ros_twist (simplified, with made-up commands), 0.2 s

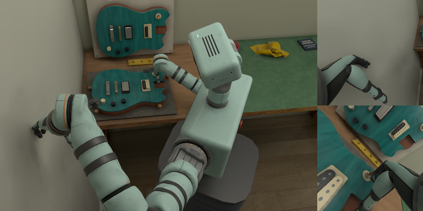R 392 -457 50, 0 -1 -100, 46 -89 0, 39, tips 7 -22 97, 24 26 51, 4 34 54. L 347 344 544, 0 0 -100, -100 0 0, 81, tips 13 10 103, 18 -89 104, 4 -90 105. Base. Camera -67 665 1223, 24 -60 -76, -92 -39 2

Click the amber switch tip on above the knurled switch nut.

right_twist: {linear: {x: 0.001, y: -0.002, z: 0.011}, angular: {x: 0.00, y: 0.00, z: 0.00}}
right_gripper: {position: 0.040}
right_thumb: {thumb_x: 0.000, thumb_y: 0.000, thumb_z: 0.000}
right_index: {index_x: 0.000, index_y: 0.000, index_z: 0.000}
right_middle: {middle_x: 0.000, middle_y: 0.000, middle_z: 0.000}
left_twist: {linear: {x: 0.000, y: 0.000, z: 0.000}, angular: {x: 0.00, y: 0.00, z: 0.00}}
left_gripper: {position: 0.081}
left_thumb: {thumb_x: 0.000, thumb_y: 0.000, thumb_z: 0.000}
left_index: {index_x: 0.000, index_y: 0.000, index_z: 0.000}
left_middle: {middle_x: 0.000, middle_y: 0.000, middle_z: 0.000}
cmd_vel: {linear: {x: 0.000, y: 0.000}, angular: {z: 0.00}}
